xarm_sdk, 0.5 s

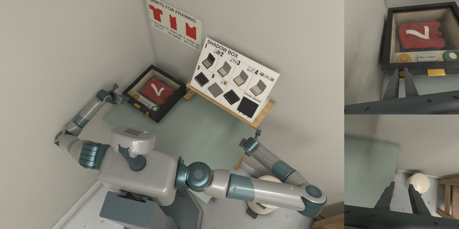R 392 -497 160, 31 -15 -94, -42 -91 1, 42. L 643 383 109, 53 -19 -82, -34 -94 0, 14. Base. Camera -207 -286 1565, 46 19 -87, 23 -97 -9
right.set_servo_cartesian([392.3, -497.2, 160.2, 179.6, -19.9, -24.8])
right.set_gripper_position(279)
left.set_servo_cartesian([642.5, 382.5, 109.0, 179.9, -34.4, -19.6])
left.set_gripper_position(93)
base.move(0.0, 0.0, 0.0)

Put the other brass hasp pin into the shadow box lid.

right.set_servo_cartesian([392.6, -497.2, 160.0, 179.7, -20.0, -24.8])
left.set_servo_cartesian([643.4, 382.3, 109.1, 180.0, -34.6, -19.6])
left.set_gripper_position(213)
base.move(0.1, 0.1, 0.0)
